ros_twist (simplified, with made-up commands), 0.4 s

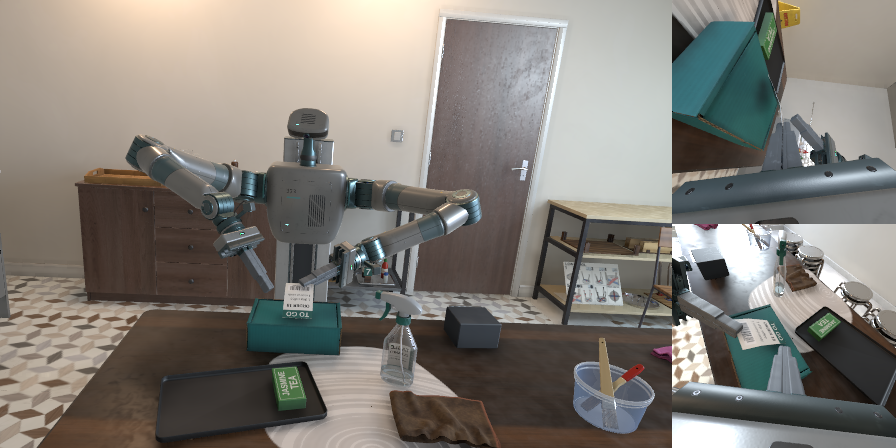R 705 -93 154, 41 58 -71, 81 -58 0, 0. L 647 4 143, 58 -78 -22, 34 -1 94, 0. Base. Camera 1803 -10 617, -96 7 -25, 6 100 7

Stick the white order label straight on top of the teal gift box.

right_twist: {linear: {x: 0.000, y: 0.000, z: 0.000}, angular: {x: 0.00, y: 0.00, z: 0.00}}
right_gripper: {position: 0.000}
left_twist: {linear: {x: -0.011, y: -0.005, z: -0.078}, angular: {x: 0.00, y: 0.00, z: 0.00}}
left_gripper: {position: 0.000}
cmd_vel: {linear: {x: 0.000, y: 0.000}, angular: {z: 0.000}}
